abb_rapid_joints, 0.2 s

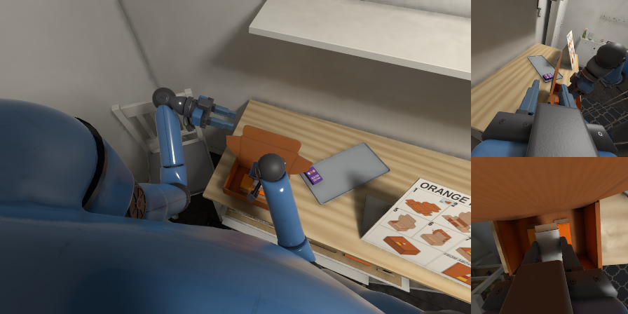R joints -43 4 121 -7 -111 39, 388 38 104, 25 8 -96, 2 -100 -8, 43. L joints 29 13 111 88 -112 -57, 474 196 274, 19 -95 -24, -98 -20 2, 40. Torso joints 655. Base. Camera 91 25 767, 45 18 -87, 37 -93 0
T_ROB_R: MoveAbsJ [-43.1,4.5,121.2,-7.1,-111.5,39.3], vmax, fine, tool0;
T_ROB_R: g_MoveTo 42.5;
T_ROB_L: MoveAbsJ [28.7,13.3,111.4,87.9,-112.3,-56.7], vmax, fine, tool0;
T_ROB_L: g_MoveTo 40.5;
Set_torso [655.1];
Set_base [0.0,0.0,0.0];

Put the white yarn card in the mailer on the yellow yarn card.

T_ROB_R: MoveAbsJ [-47.4,10.2,110.5,-6.6,-110.7,44.1], vmax, fine, tool0;
T_ROB_R: g_MoveTo 39.5;
T_ROB_L: MoveAbsJ [28.7,13.3,111.4,87.9,-112.2,-56.8], vmax, fine, tool0;
Set_base [-0.1,-0.1,0.0];
